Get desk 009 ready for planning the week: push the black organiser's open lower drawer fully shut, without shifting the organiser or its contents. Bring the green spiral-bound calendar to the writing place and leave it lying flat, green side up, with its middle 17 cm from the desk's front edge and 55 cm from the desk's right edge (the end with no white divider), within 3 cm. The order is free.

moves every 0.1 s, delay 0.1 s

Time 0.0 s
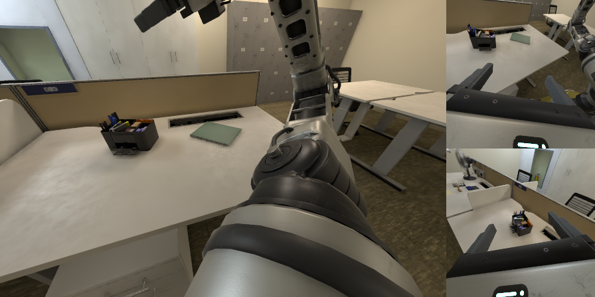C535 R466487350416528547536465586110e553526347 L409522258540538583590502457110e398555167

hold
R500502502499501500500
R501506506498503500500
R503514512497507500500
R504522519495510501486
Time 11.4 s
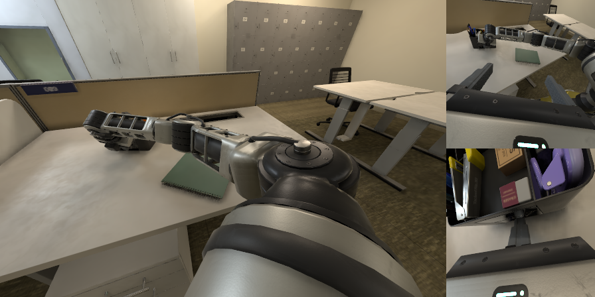C535 R392592387479581555597526499000e474549339 L409522258540538584590502457110e398555167

R506495477
R509490468500499499528
R511483467500494498500
R513476470501488496540
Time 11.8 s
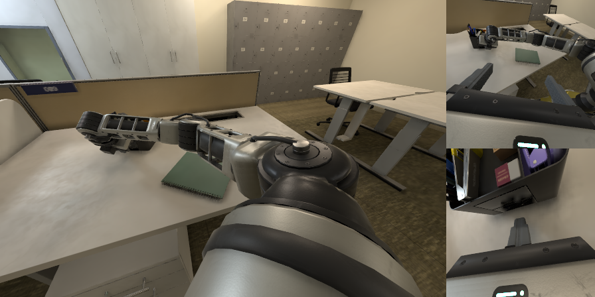C535 R395590377478581555597526500013e478550342 L409522258540538583590502457110e398555167

R515470475502484496540
R515467479501483496540
R514468482501485496540
R512472484501488496517
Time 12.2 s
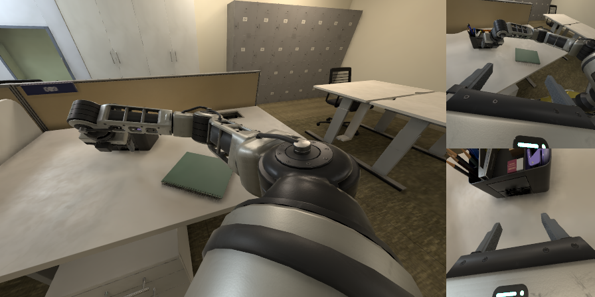C535 R401577366471581551596521521093e487546348 L409522258540538583590502457110e398555167

R509480488501493497500
R505486493500497499500
R503494497
R501498499
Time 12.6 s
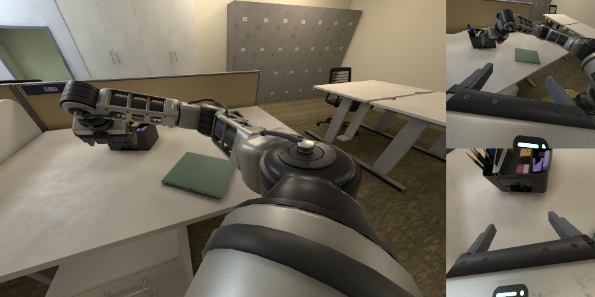C535 R405568361468581549593517533110e490543350 L409522258540538583590502457110e398555167

hold
hold
hold
hold
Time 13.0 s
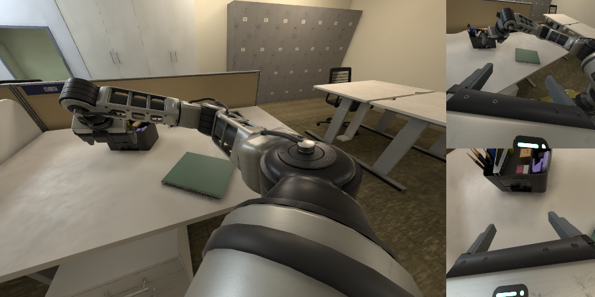C535 R405567360468581549593517533110e490543350 L409522258540538583590502457110e398555167

hold
hold
hold
hold
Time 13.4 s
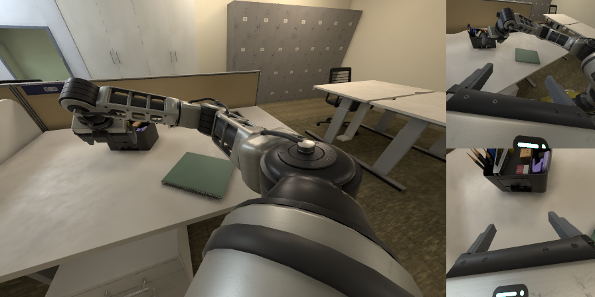C535 R405567360468581549593517533110e490543350 L409522258540538584590502457110e398555167

done
